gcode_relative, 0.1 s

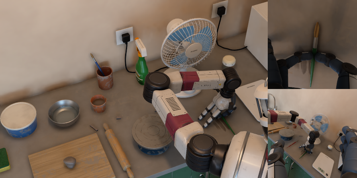R 352 -64 411, 25 96 -7, 90 -21 37, 126, tips 0 -75 145, 23 74 147, 0 74 147, -23 74 147. L 492 257 6, -4 4 -100, 71 -71 -6, 3, tips 0 14 128, 23 -93 138, 0 -7 130, -23 -93 138. Camera -763 87 1469, 63 29 -72, 39 -92 -3

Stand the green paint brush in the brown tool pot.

T2 G91 G1 X-6.0 Y8.6 Z16.1 A-0.2 B-1.6 C0.0 S0.0
